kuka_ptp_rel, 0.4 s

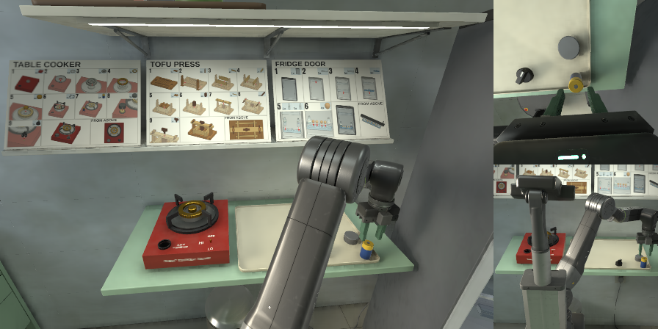R joints 42 47 56 0 77 -42, 481 -467 96, 0 0 -100, 1 -100 0, 45. Torso joints 402. Base. Head -5 24. Camera -76 -10 618, 91 -8 -41, -9 -100 0

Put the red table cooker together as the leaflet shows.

PTP_REL {A1 -0.07, A2 0.14, A3 0.16, A4 0.00, A5 -0.30, A6 0.07}
